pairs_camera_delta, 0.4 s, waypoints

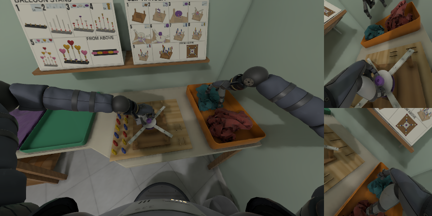R 286 -55 599, -1 66 75, -32 -72 62, 92, tips 15 -7 124, 24 101 125, 6 100 125, -10 40 66, -21 40 60. L -76 72 613, 0 66 75, -74 50 -44, 20, tips 15 -22 124, 15 -72 125, 6 -43 74, -10 -40 66, -21 -39 59. Base. Head 0 49. Camera 636, 0 -66 -75

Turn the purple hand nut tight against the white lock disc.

R: position x=+0 y=+0 z=+0 grip=+1 thumb thumb_x=+0 thumb_y=+0 thumb_z=+0 middle middle_x=+0 middle_y=+0 middle_z=+0 little little_x=+0 little_y=+0 little_z=+0 | L: position x=+1 y=-1 z=+1 rotation rx=+0.2 ry=-28.2 rz=-32.3 grip=+1 thumb thumb_x=+0 thumb_y=+0 thumb_z=+0 index index_x=+0 index_y=+0 index_z=+0 middle middle_x=+0 middle_y=+0 middle_z=+0 ring ring_x=+0 ring_y=+0 ring_z=+0 little little_x=+0 little_y=+0 little_z=+0 | base forward=+0 left=+0 turn_left=+0.0
